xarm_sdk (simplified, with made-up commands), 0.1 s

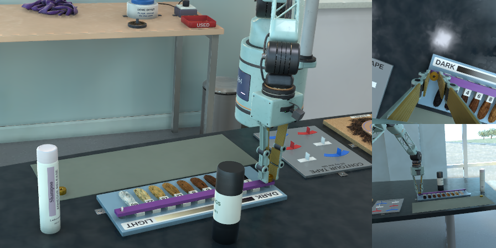R 421 835 59, 0 0 -100, 95 30 0, 26. Camera 1170 2195 839, -31 -87 -39, -95 32 5
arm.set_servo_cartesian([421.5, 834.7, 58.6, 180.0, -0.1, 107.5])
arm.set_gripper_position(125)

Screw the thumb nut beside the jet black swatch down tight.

arm.set_servo_cartesian([421.3, 833.5, 58.8, 180.0, -0.1, 87.0])
arm.set_gripper_position(103)
